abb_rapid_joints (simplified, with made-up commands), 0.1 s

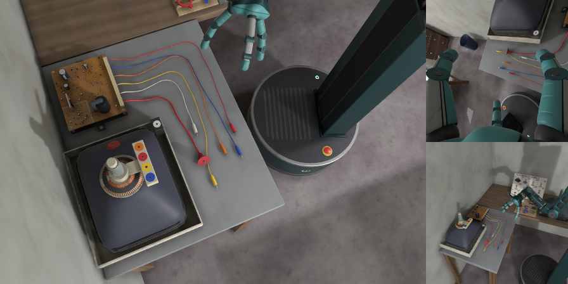R joints 0 6 108 82 -88 102, 435 207 321, 21 67 -71, 10 -74 -67, 148, tips 0 -84 153, 73 42 153, -73 42 153. Torso joints 811. Base. Camera 544 689 1066, -6 -33 -94, -100 3 5
MoveAbsJ [0.2,5.7,108.4,82.0,-87.9,102.0], v10, fine, tool0;
g_MoveTo 147.8;
Set_thumb [0.0,-84.2,152.5];
Set_index [72.7,42.0,152.6];
Set_middle [-72.7,42.0,152.6];
Set_torso [811.0];
Set_base [0.0,0.0,0.0];

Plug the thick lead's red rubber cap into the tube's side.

MoveAbsJ [0.0,6.0,108.0,81.9,-87.8,102.0], v200, fine, tool0;
Set_base [43.5,0.4,1.2];
